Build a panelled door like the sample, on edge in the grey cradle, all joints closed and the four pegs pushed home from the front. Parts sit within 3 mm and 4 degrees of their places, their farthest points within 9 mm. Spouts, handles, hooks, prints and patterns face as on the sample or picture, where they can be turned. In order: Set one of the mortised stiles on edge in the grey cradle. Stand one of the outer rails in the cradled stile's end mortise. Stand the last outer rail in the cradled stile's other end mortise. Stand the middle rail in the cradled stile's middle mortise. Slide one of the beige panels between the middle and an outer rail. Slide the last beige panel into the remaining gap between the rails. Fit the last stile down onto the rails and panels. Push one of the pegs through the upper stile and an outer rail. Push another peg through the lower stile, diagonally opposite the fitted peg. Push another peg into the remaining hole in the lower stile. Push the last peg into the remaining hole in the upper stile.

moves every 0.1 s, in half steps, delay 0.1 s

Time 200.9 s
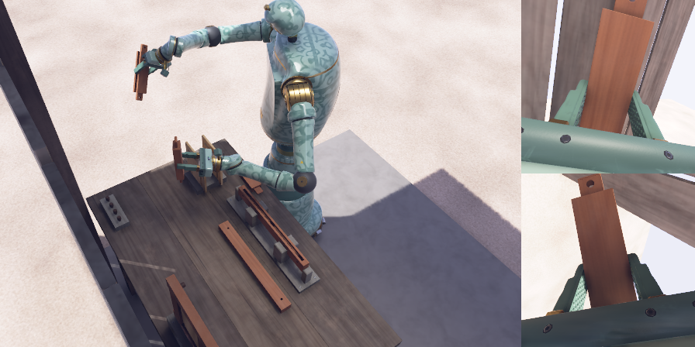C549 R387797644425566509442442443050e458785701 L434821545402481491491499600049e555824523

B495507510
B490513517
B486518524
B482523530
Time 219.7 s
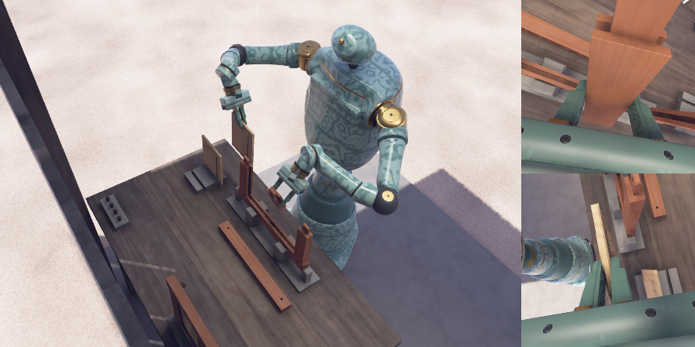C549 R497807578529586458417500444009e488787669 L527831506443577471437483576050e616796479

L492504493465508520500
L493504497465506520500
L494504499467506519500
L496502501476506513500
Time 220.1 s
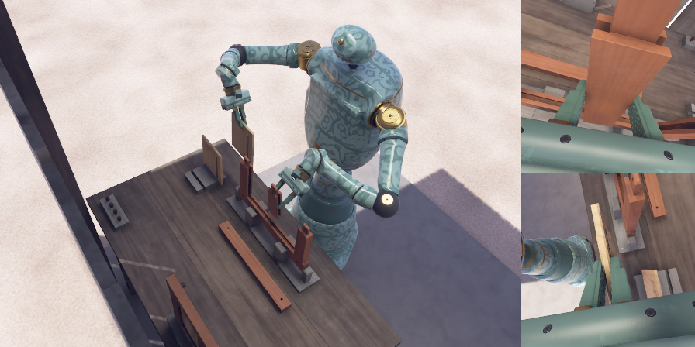C549 R497807578528586458417500444009e488787669 L526832505433562459443493582050e617800480

L498500502486504509500
L500498502493502506500
hold
hold
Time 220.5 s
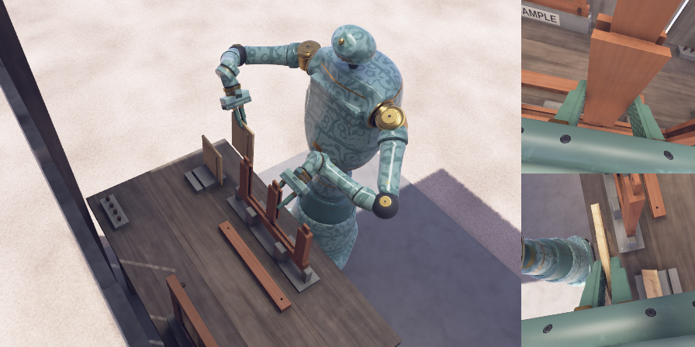C549 R497807578528586458417500444009e488787669 L525832505427551454446498584050e618803481

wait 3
L500496500
hold
L500498500
hold
hold
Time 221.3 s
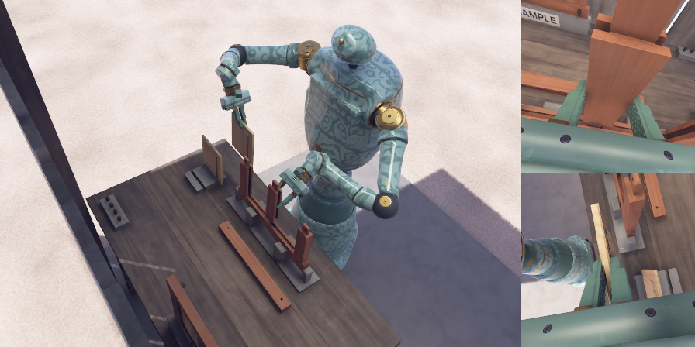C549 R496807578528586458417500444009e488787669 L525832505427551454446498584050e618803481

L502510502500500498500
L503522503
L503532503
L500534502
L500536500500500498500
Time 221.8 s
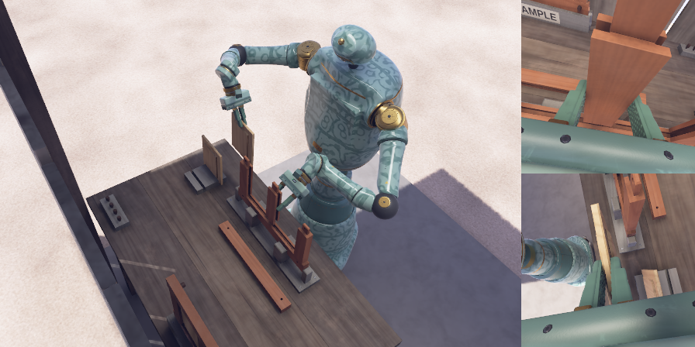C549 R496807578528586458417500444009e488787669 L525836505428551454445499584050e618805481

L498544500503500495500
L500552498
L500554498
L502546500
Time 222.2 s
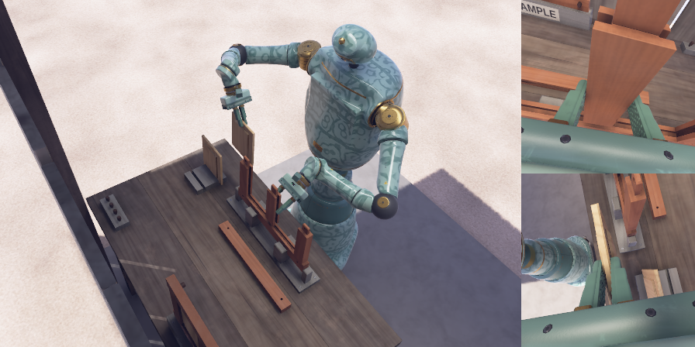C549 R497807578528586457417500444009e488787669 L524841505427550453445499584050e618807482

hold
hold
hold
L502520500
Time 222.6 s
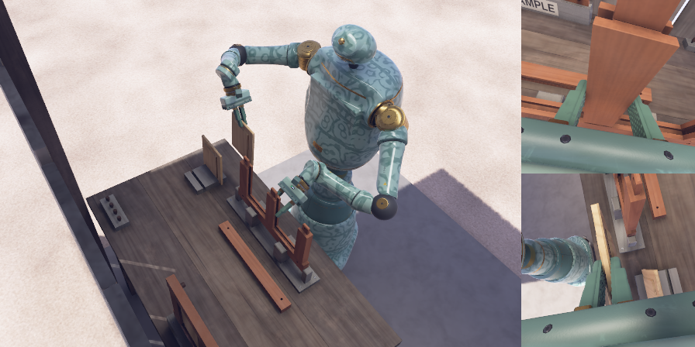C549 R497807578528586457417500444009e488787669 L524845505428551453445499584050e619808483

L504526499
L504526499
hold
hold
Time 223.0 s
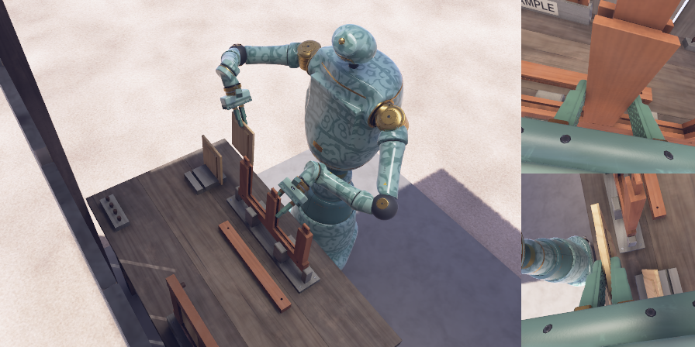C549 R497807578528586457417500444009e488787669 L525846505427551453446499584050e619809483

hold
R506492489 L502510500502500498500
R513482475500502500500 L502504500500500500513
R525464456500504500500 L502502500
R537450443
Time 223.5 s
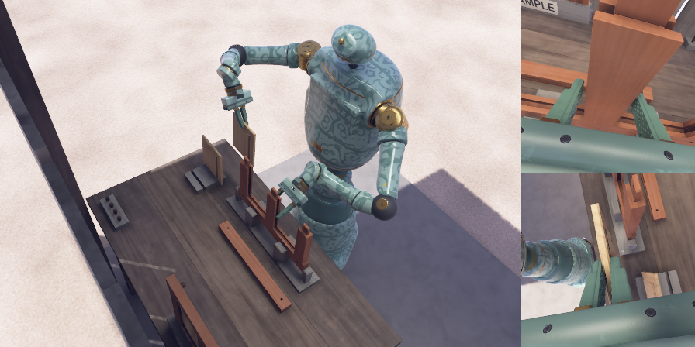C549 R498805575528586457417500445009e487786667 L525847505427550453446499584063e619809483

R545434433498504500500
R548426428
R547420424
R543418425500500500500 L502498502
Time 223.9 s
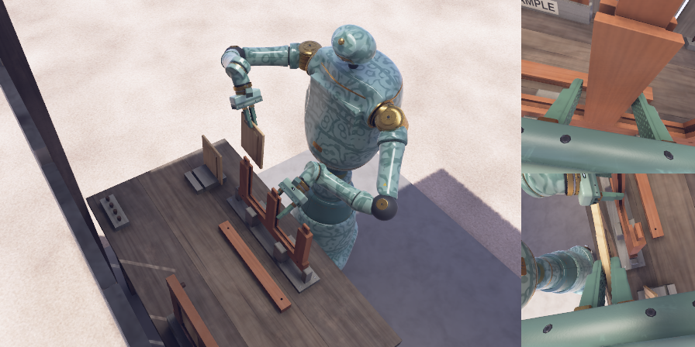C549 R507792561527586457415499447009e485778652 L525846505427551453445499584063e619809483

R537418423500498502500 L512492508
R532422420 L524484515
R524432411498498500500 L536474525
R515442407498498500500 L545470529
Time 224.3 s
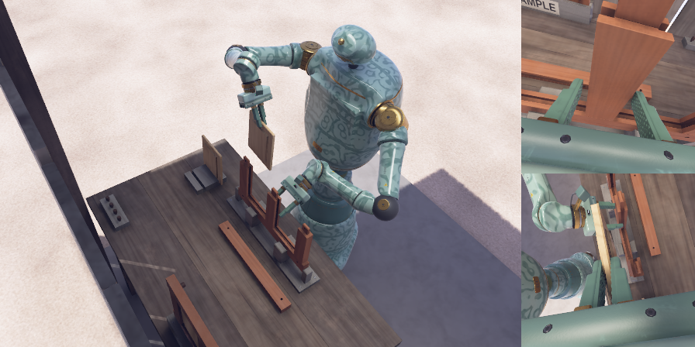C549 R515776544527587458416499446009e488764633 L528844507427550453445499584063e620809483

R503460407498498498500 L546476523502494500500
R492476416498498498500 L545486511504484501500
R488492435 L544500495509474502500
R489500459498500498500 L544510478511468502500
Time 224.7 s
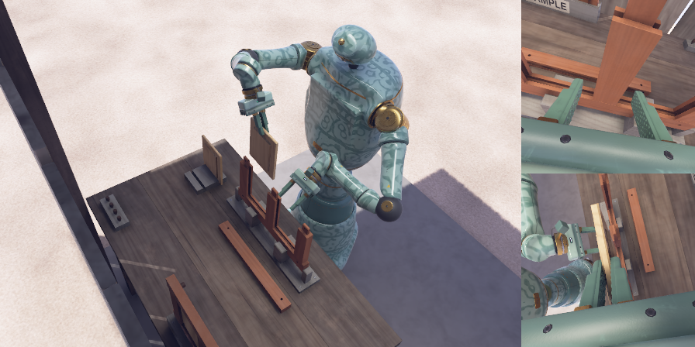C549 R515769525528586458417500444009e498756614 L538840511431552450440497580063e624811484

R492502481 L548514467514464499500
L555514460516462499500
L563512450520462498500e542492495
R500498502 L569510440522464495500
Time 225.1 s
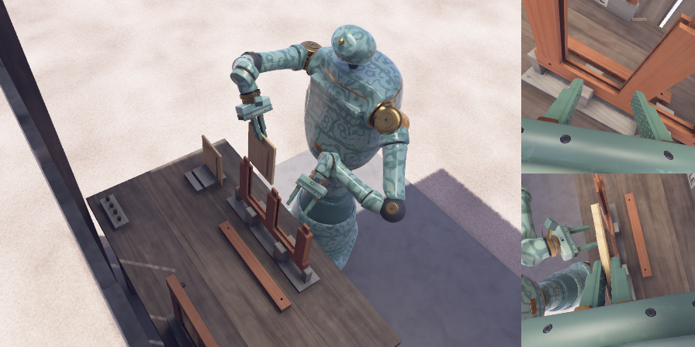C549 R514769521529586458417500444009e501756609 L548843503445558440421489561063e629815486

L573508431525468493500
L577508420527472490500
L575506412530478487500
L570504407532482487500
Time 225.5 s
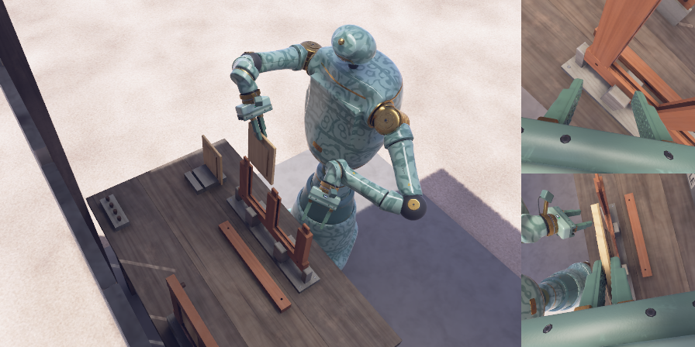C549 R514769521529586458417500444009e501756609 L563845488462572441410485540063e643806482

L561502403534486489500
L550504401535490492500
L534506399538492494500
L516510403540492498500
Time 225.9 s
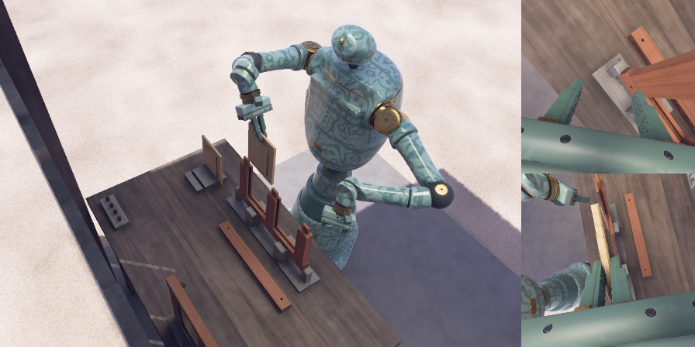C549 R514769522529586458417500444009e501756609 L575847464474588461405484527063e660785481

L491516412540492504500
L471524420538490506500
L449530433537488509500
L431538445535484511500
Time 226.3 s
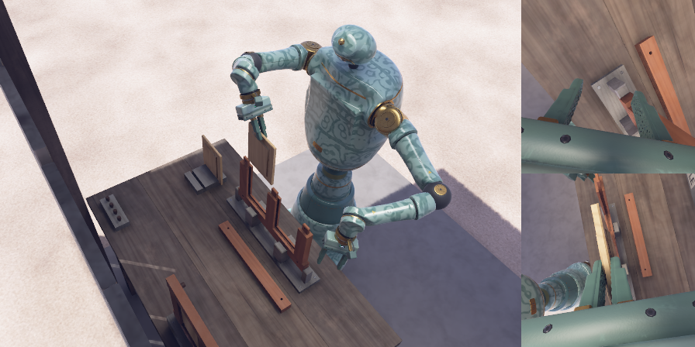C549 R514769521529586458417500444009e501756609 L569851447473595486404475514063e652790479

L416544459532480514500
L405548469528478515500
L398550481524476515500
L397550489521474514500
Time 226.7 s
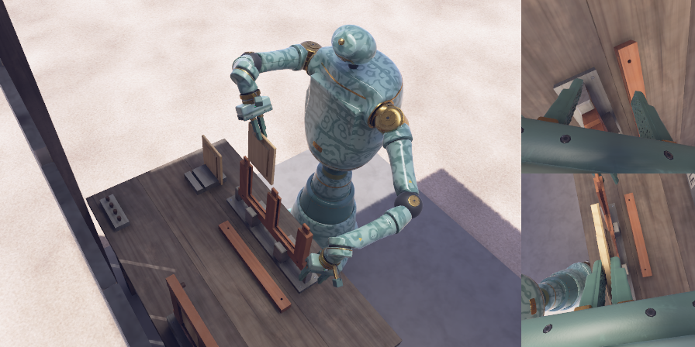C549 R514769521529586458417500444009e501756609 L553860440466594500406466495063e636799478

L415540496517478511500
L441528500510484508500
L470514502
L488506503
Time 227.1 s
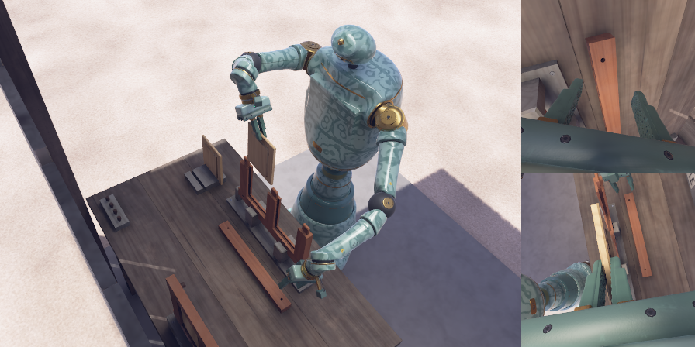C549 R513769521529586458417500444009e501756609 L538867438458591506411460478063e616805482

hold
L498500502500500500500
hold
hold
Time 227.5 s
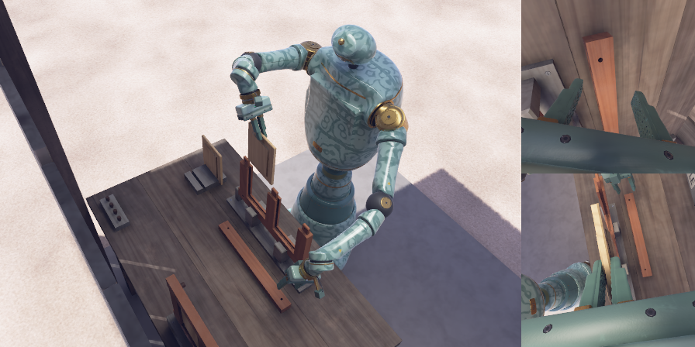C549 R514769521529586458417500444009e501756609 L537867438458591505411460478063e614805482

hold
hold
L503498503
hold
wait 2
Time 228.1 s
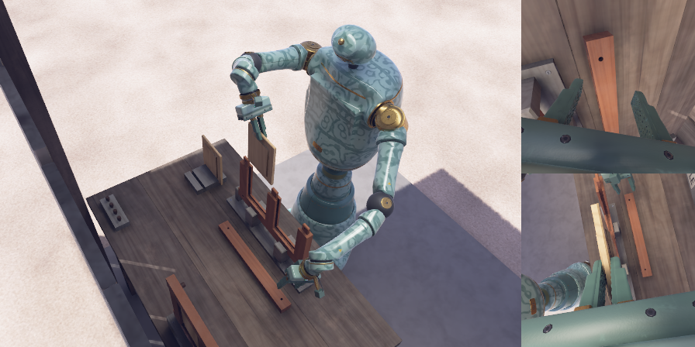C549 R513769521529586458417500444009e501756609 L537867439458591505411460478063e615805482

R503506503
R506516507500498502500
R506528507
R503534503
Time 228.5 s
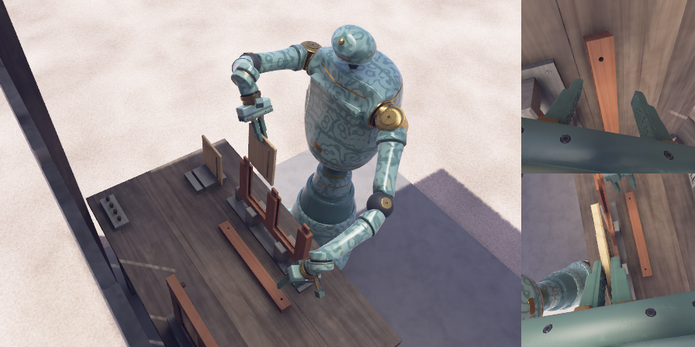C549 R514773522528586458418499443009e500758610 L537867439458591505411460478063e615805482

R500536502
R500534502
R502528502
R502522502
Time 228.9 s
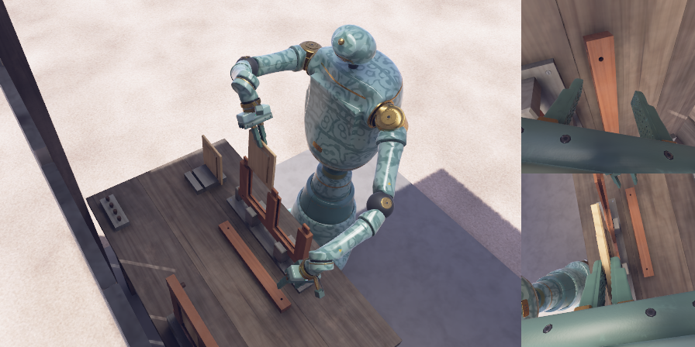C549 R514780522528586458418499443009e498762611 L537867439458591505411460478063e615805482

R500512502
hold
hold
hold
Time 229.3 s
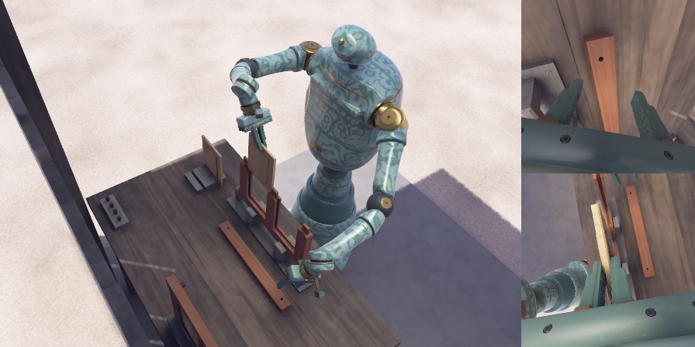C549 R514782522528586458418500443009e497765612 L537867439458591505411460478063e615805482

R502524500
R502556500
R500586502e491568506
R498602502e493578508
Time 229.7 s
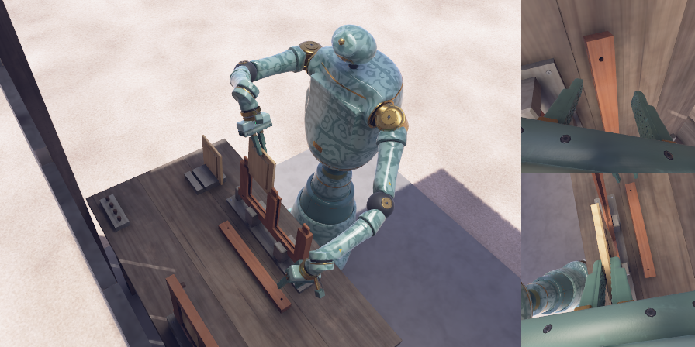C549 R514792522528586458418499443009e496772613 L537867439458591505411460478063e615805482

R500612502e497580513
R500610502
R500598502
R500586502
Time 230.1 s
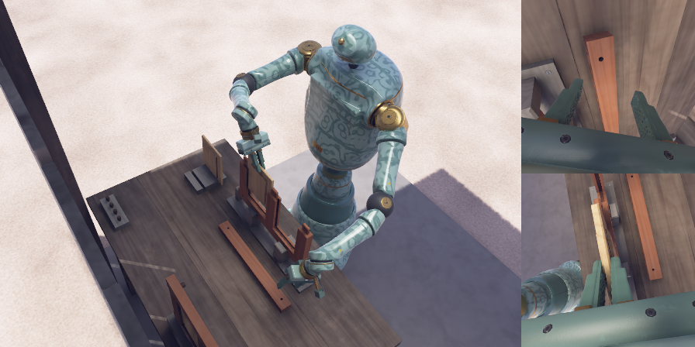C549 R514812522529586458418499443009e496785615 L537867439458591505411460478063e614805482

R502564502
R502546502
R500522502
hold
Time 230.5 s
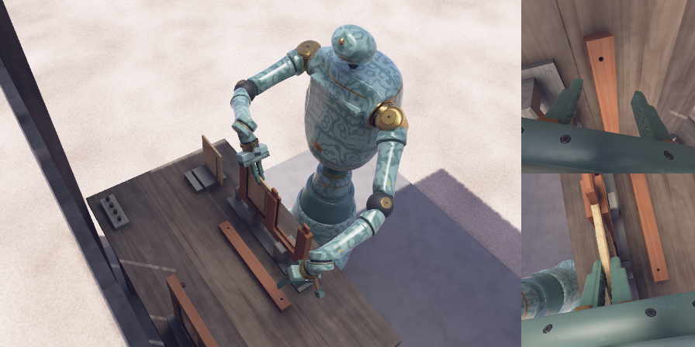C549 R515825522529586457418499443009e497794616 L537867439458591505411460478063e614805482

hold
hold
R498502502500502500514
R498500502
hold
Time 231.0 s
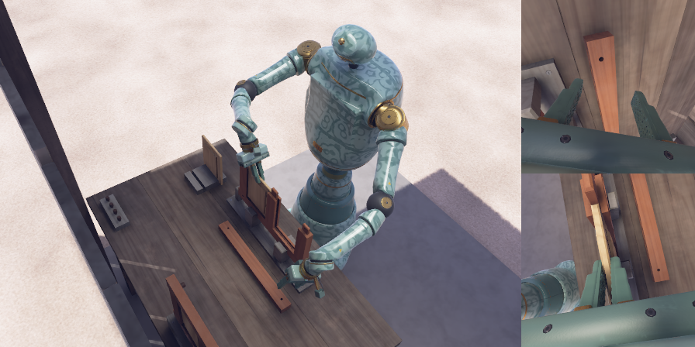C549 R515825522529586457418499443020e497794616 L537867439458591505411460478063e614805482

hold
hold
R500496502
R495486507
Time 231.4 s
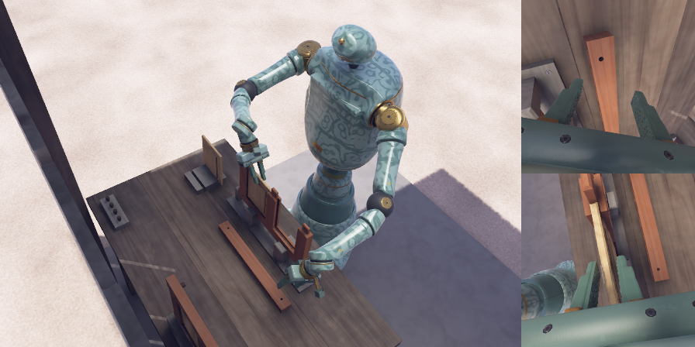C549 R514825522529586457417499444023e497794617 L537867439458591505411460478063e614805482

R491472514
R487456523
R484444530
R479442535
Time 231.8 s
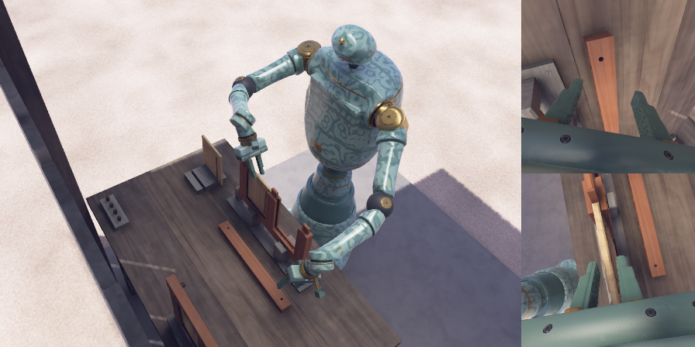C549 R511817526528586457417499444023e494790620 L537867439458591505411460478063e614805482

R476450540
R465462555
R454472571500500500513
R444486584500500502500
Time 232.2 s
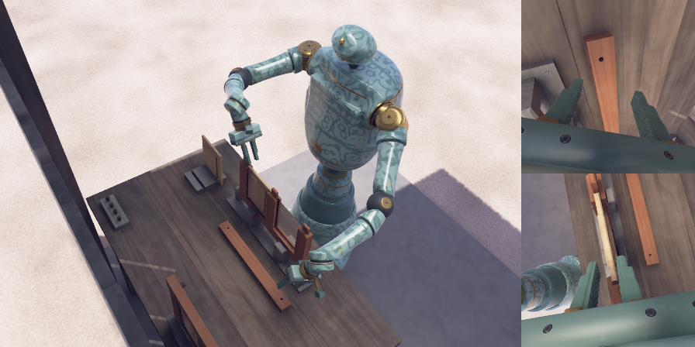C549 R506809535528586457417499444024e491786626 L537867438458591505411460478063e614805482

R437500589500500502500
R433518588500502500500
R430534584
R430548583
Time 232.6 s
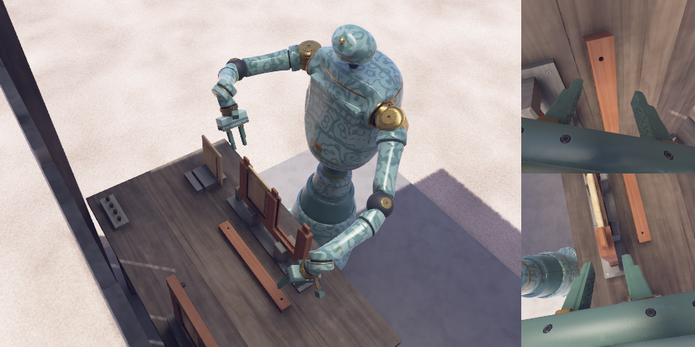C549 R492811553527586456417498445036e487787643 L537867439458591505411460478063e614805482

R432554582
R433558580502500500500
R435560577
R437562577
